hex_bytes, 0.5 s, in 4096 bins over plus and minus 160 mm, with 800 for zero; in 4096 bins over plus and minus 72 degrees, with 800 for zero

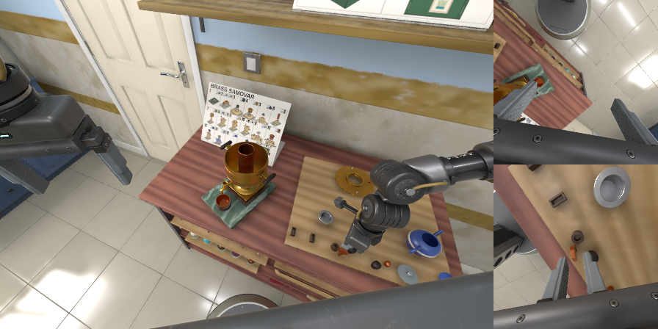R 316 624 209, 0 100 0, 60 0 80, 23. L -242 234 167, 0 100 0, -99 0 -13, 110. Camera 1536, 0 77 64, 100 0 0

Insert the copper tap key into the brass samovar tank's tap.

7987D886F8057F87F0CB3800800800800800800000
